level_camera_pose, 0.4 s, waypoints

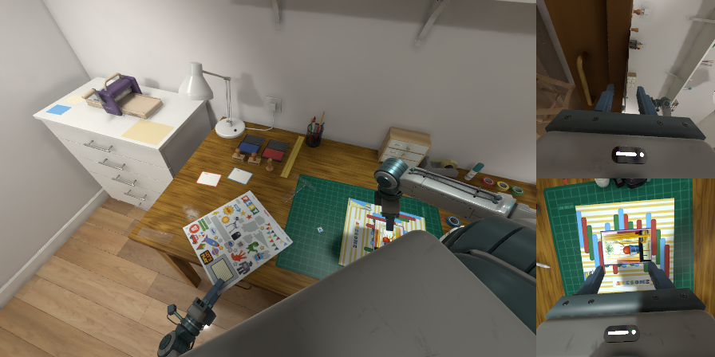R 410 684 399, 32 94 -11, -31 0 -95, 80. L -160 834 220, 55 0 83, 0 -100 0, 40. Head -26 50. Camera 836, 0 77 64, 100 0 0
R603671350532594489469500405080 L460708305555500583500400500040 E500500

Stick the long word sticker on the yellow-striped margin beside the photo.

L450708290555500583500400500040
